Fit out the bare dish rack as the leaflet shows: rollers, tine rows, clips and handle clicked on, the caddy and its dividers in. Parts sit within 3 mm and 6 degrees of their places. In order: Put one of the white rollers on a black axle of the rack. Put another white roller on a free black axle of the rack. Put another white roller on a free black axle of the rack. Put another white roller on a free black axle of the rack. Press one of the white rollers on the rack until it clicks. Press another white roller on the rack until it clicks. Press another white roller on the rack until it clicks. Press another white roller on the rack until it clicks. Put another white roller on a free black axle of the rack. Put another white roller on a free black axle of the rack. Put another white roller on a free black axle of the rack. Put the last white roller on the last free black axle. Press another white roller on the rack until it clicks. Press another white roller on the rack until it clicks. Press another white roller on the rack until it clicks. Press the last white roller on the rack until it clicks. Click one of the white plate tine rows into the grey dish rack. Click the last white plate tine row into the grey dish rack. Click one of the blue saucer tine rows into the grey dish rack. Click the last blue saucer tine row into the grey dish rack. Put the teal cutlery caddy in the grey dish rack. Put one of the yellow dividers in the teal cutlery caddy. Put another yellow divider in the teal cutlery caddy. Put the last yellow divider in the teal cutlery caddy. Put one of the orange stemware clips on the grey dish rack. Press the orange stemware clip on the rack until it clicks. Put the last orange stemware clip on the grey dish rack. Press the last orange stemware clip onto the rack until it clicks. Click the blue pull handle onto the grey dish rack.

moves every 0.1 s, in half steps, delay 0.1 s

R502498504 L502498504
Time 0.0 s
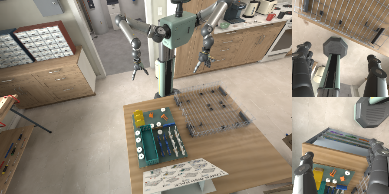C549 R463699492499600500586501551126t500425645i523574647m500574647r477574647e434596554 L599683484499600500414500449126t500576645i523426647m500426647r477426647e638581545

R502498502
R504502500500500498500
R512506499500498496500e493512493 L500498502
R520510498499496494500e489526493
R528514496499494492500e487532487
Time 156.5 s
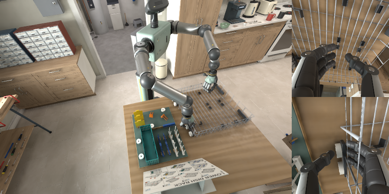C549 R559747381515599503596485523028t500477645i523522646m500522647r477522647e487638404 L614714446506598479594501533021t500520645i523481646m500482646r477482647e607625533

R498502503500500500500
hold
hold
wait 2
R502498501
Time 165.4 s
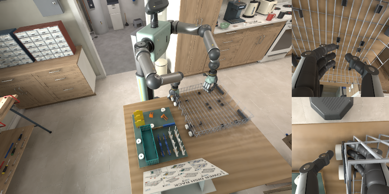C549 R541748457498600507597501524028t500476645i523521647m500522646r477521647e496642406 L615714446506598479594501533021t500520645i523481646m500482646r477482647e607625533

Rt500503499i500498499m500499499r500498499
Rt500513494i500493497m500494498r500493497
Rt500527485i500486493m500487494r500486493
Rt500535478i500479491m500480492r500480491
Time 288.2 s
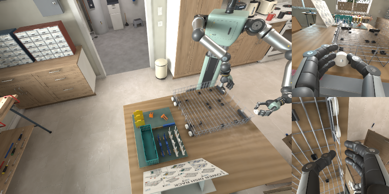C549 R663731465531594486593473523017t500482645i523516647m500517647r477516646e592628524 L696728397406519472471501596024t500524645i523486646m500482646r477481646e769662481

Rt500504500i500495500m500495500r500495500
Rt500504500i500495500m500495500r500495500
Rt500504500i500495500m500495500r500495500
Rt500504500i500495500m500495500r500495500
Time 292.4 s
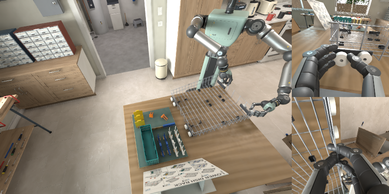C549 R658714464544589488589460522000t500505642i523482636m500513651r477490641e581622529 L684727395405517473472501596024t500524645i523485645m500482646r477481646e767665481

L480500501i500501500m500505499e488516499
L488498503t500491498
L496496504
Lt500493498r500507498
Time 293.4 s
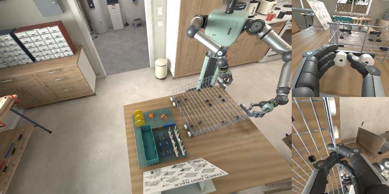C549 R658714464544589488589459522000t500505642i523482636m500513651r477489641e581622529 L682727394405517472472501596027t500525645i523486645m500481647r477479647e766667480

L498498504t500501500i500498500m500499500r500499500
Lt500503500i500497500m500497500r500498500
Lt500507500i500491501m500492500r500492500
R498492504t500526478 L502496504t500509500i500486501m500489500r500490500
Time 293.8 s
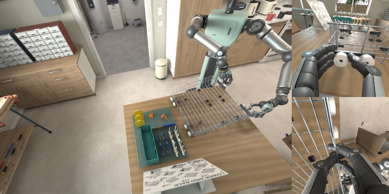C549 R658714464544589488589459522000t500504641i523482636m500513651r477489641e581622529 L681727395405517473472501596033t500528645i523482645m500478647r477477647e766667480

L518494509i500487501m500490500r500491500
R498494504 L539490514t500503500m500494500
R504510506498502504500 L553488518e525498521
R510530506496502510500 L555488517i500498501e525498523
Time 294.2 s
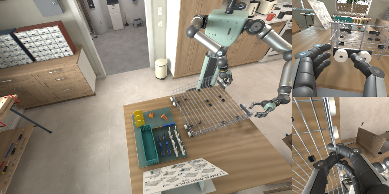C549 R658715464543590488589460522000t500504641i523482636m500513651r477489641e582622528 L688726396405517472472501596048t500534645i523470646m500468647r477468647e770665483

R516542507497500514500 L539492514i500498500
R516544507495500514500 Li500499500
R512538507495502512500
R506528506496502510500e531508489 L498496504500500500500
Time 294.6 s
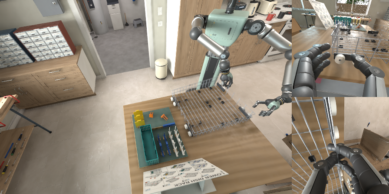C549 R662726464534593486592469523000t500505641i523482636m500513651r477489641e589626525 L693725397405517472472501596048t500534645i523468647m500468647r477468647e773664485

R504518506e526508491 Le494504496
R502512506498502504500e518510493 Le494508496
R498506504e512508495 Le496508498
R498498502e506498498
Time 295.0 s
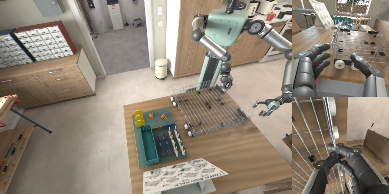C549 R663730465531594486593472522000t500505641i523482636m500513651r477489641e592628524 L693725398405517472472501596048t500534645i523468647m500468647r477468647e773664485

hold
hold
hold
hold
Rt500522483m500472487r500493495
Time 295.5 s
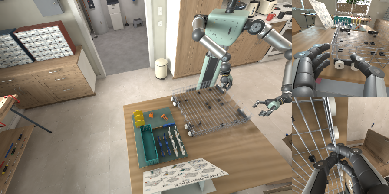C549 R663731465531594485593472522000t500505641i523482636m500513651r477489641e592628524 L693725398405517472472501596048t500534645i523468647m500468647r477468647e772664485

R498494504500500500500t500509494m500488496r500497498
R498496504t500499500m500499500r500501500
Ri500501500m500501500
R498494504498500500500t500499499
Rt500500499i500502500m500501499r500499499
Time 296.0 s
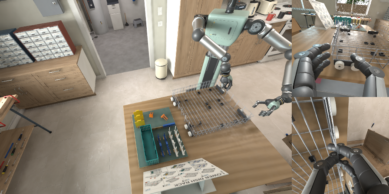C549 R663731465531594486593472522000t500503643i523483637m500515652r477492642e592628524 L693725398405517472472501596048t500534645i523468647m500468647r477468647e772664485

Rt500496500i500508503m500499498r500504500
Rt500490502i500520507m500498497r500513502
Rt500485501i500524508m500500497r500519503
Rt500483498i500524506m500503497r500523502
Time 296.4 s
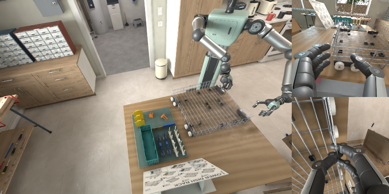C549 R663731465531594485593472523003t500493646i523495641m500514649r477501644e592628524 L693725398405517472472501596048t500534645i523468647m500468647r477468647e772664485

Rt500481497i500518503m500507498r500519501
R500498504t500489499i500512502m500505499r500509501
R500484502t500497501m500502500r500501501
R500466502t500502501
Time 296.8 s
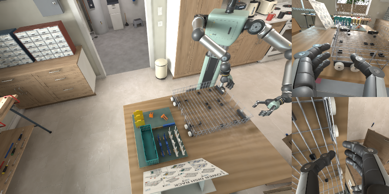C549 R663730465531594485593472523024t500477643i523516646m500519647r477520646e592627524 L693725398405517472472501596048t500534645i523468647m500468647r477468647e772664485

R498450504t500503501
R498442504 L498496504
R500442506
R500448504
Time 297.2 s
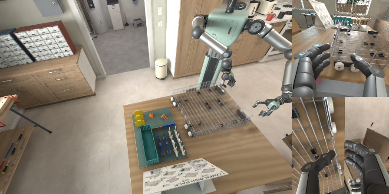C549 R663719465531594485593472523022t500479645i523518647m500519647r477519647e590620525 L693725398405517472472501596048t500534645i523468647m500468647r477468647e772664485

R500470502
R500490502
hold
hold
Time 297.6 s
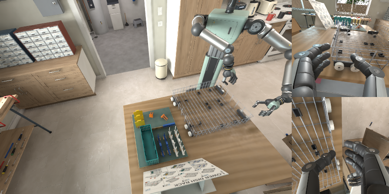C549 R663714465531594485593472523021t500480645i523518647m500519647r477518647e590618526 L693725398405517472472501596048t500534645i523468647m500468647r477468647e772664485

L496492502494508490500t500497500i500502500m500502500r500503500
L494486500489518480500t500494500i500505500m500505500r500506500
R498498504 L492480498485526473500m500505500
L490480498482530467500t500494500i500505500m500505500r500505500
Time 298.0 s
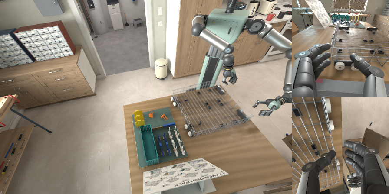C549 R663714465531594485593472523021t500480645i523518647m500519647r477518647e590618526 L692724397405525479481508598042t500531645i523471647m500471647r477471647e771659481

L490478498478534461500t500496499i500502500m500502500r500503499
L488480501476538459500t500498500r500502500e458456452
L488482499476540457500i500502500m500502500r500501500e437466445
L484486501476542455500
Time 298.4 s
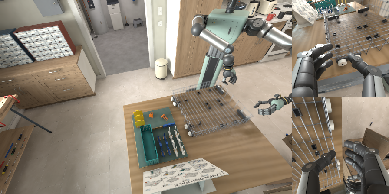C549 R663714465531594485593472523021t500480645i523518647m500519647r477518647e590618526 L690721397411545495506524597035t500527645i523474647m500474647r477475647e766651475

L482488501476542455500
L482490501476542453500
L482492501476542453500
L482492501474542453500
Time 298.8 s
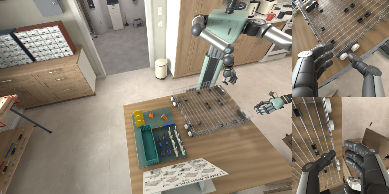C549 R663714465531594485593472523021t500480645i523518647m500519647r477518647e590618526 L687720396434575509548533581033t500526645i523476647m500475647r477475647e748638462

L482494501474542453500
L480494501476542455500
L480494501476540455500
L480496503474540455500
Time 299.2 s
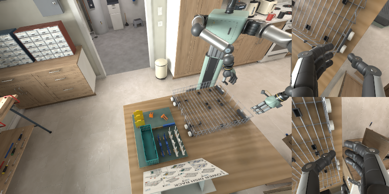C549 R663714465531594485593472523021t500480645i523518647m500519647r477518647e590618526 L685720395465593508580524556033t500526645i523476647m500476647r477475647e734629458

L482498505476536461500e436468493
Re510496498 L486498505480530467500
L488498503483526471500
L490498504487520477500
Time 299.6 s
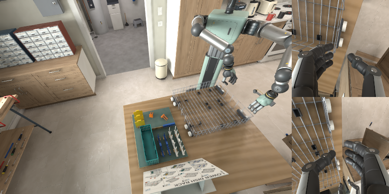C549 R662714465531594485593473523021t500480645i523518647m500519647r477518647e590617526 L682720395493600498595507531033t500526645i523476647m500476647r477475647e724622457

L494500504493512486500
hold
hold
hold
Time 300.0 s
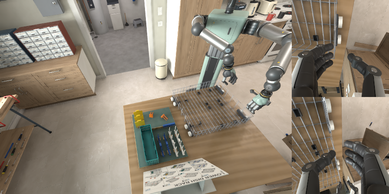C549 R663714465531594485593472523021t500480645i523518647m500519647r477518647e590617526 L681720395502600493597500523033t500526645i523476647m500476647r477475647e722621457

hold
hold
L488516511500498502500
L479538517
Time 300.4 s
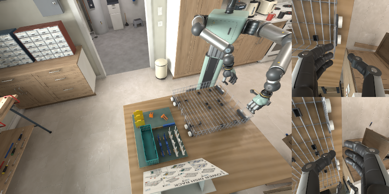C549 R663714465531594485593472523021t500480645i523518647m500519647r477518647e590617526 L681720395501600493597500523033t500526645i523476647m500476647r477475647e721622457

L485560513498498502500e484550497
L494574506e484560495
L502580502
L500574500
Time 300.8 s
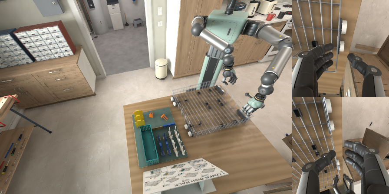C549 R662714465531594485593472523021t500480645i523518647m500519647r477518647e590617526 L678733397501600493597501525033t500526645i523476647m500476647r477475647e720630456

L502564500
L500542498
L500520500
L500504502
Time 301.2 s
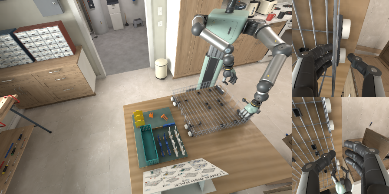C549 R663714465531594485593472523021t500480645i523518647m500519647r477518647e590617526 L679748396500600493597501525033t500526645i523476647m500476647r477475647e715640456

hold
hold
hold
hold
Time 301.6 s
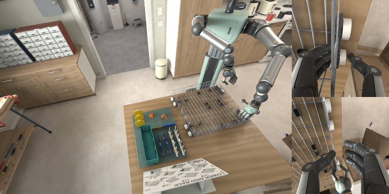C549 R663714465531594485593472523021t500480645i523518647m500519647r477518647e590617526 L679748395500600493597502525033t500526645i523476647m500476647r477475647e716640456

L500496502502500498500t500496500i500503500m500503500r500504500
L502496502t500492500i500507500m500507500r500507500
L502496504502502500500t500489500i500510500m500510500r500510500
Li500511500m500511500r500511500
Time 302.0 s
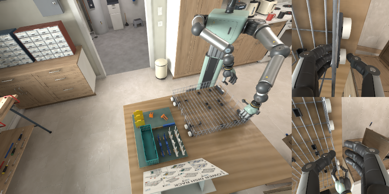C549 R663714465531594485593472523021t500480645i523518647m500519647r477518647e590617526 L679748395501600494597501524025t500522645i523480647m500480647r477480647e714640456

Lt500491496i500504498m500504498r500505498
Lt500478489i500510495m500510495r500511495
Lt500466479i500517491m500517491r500517491
Lt500465477i500520491m500519491r500520491
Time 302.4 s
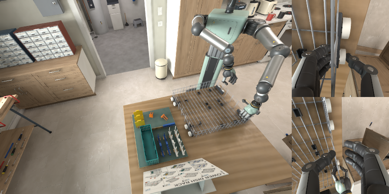C549 R663714465531594485593472523021t500480645i523518647m500519647r477518647e590617526 L679748395500600494597501524017t500517644i523482646m500483646r477483646e714640456

Lt500464477i500522491m500521491r500522491
Lt500465478
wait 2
Lt500481491i500511496m500511496r500511496
L500492504t500499500i500501500m500501500r500501500
L500494504t500501500i500499500m500499500r500499500
